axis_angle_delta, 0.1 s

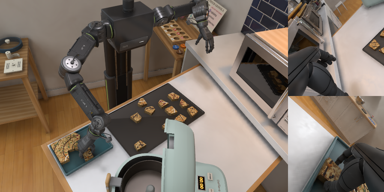R 557 -507 28, 0 -1 -100, 6 -100 1, 23, tips 13 15 105, 13 63 105, 5 38 54, -9 36 48, -18 35 44. L 401 299 297, 0 -1 -100, -100 0 0, 81, tips 13 10 103, 18 -89 104, 3 -90 105, -11 -90 102, -24 -88 86. Base. Camera 1141 -608 991, -58 40 -71, 53 85 5

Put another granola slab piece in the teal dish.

right position: 0.0 0.1 -0.1; rotation: 0.34 -0.43 0.84 0.1; gripper: 0.8; thumb: 0.1 0.4 -0.1; index: 0.0 -0.4 0.0; middle: 0.0 0.0 0.0; ring: 0.0 0.0 0.0; little: 0.0 0.0 0.0
left position: 0.0 0.0 0.0
base: 0.0 0.0 0.0
